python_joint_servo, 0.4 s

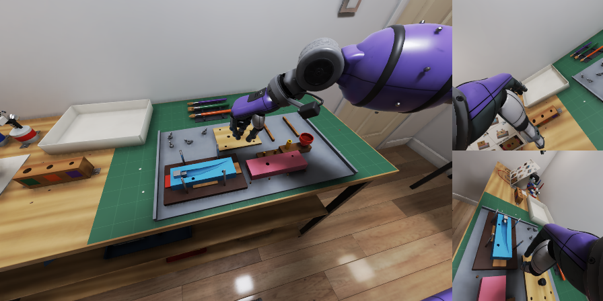R joints 127 64 -98 120 94 -49 -7, 472 -141 130, 7 1 -100, 49 87 4, 5, tips 15 33 124, 16 61 126, 6 44 74, -10 40 66. L joints 142 76 -76 106 87 -92 30, 477 353 328, 0 0 -100, -100 0 0, 96, tips 15 12 123, 21 -106 124, 4 -106 125, -13 -107 122. Torso joints 389. Base. Head -14 48. Camera 176 -19 427, 65 -16 -74, -24 -97 0
right.servo_j([2.224, 1.123, -1.702, 2.095, 1.640, -0.847, -0.119])
right.gripper.move(0.005)
right.move_thumb(0.015, 0.033, 0.124)
right.move_index(0.016, 0.061, 0.126)
right.move_middle(0.006, 0.044, 0.074)
right.move_ring(-0.010, 0.040, 0.066)
left.servo_j([2.487, 1.322, -1.321, 1.859, 1.518, -1.601, 0.530])
left.gripper.move(0.096)
left.move_thumb(0.015, 0.012, 0.123)
left.move_index(0.021, -0.106, 0.124)
left.move_middle(0.004, -0.106, 0.125)
left.move_ring(-0.013, -0.107, 0.122)
torso.move(0.389)
base.move(0.000, 0.000, 0.000)
head.move(-0.244, 0.837)

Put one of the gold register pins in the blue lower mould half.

right.servo_j([2.068, 1.132, -1.604, 1.718, 2.142, -1.129, -1.067])
right.move_thumb(0.015, 0.032, 0.124)
right.move_index(0.015, 0.061, 0.126)
right.move_ring(-0.010, 0.040, 0.067)
left.servo_j([2.487, 1.322, -1.321, 1.858, 1.518, -1.601, 0.529])
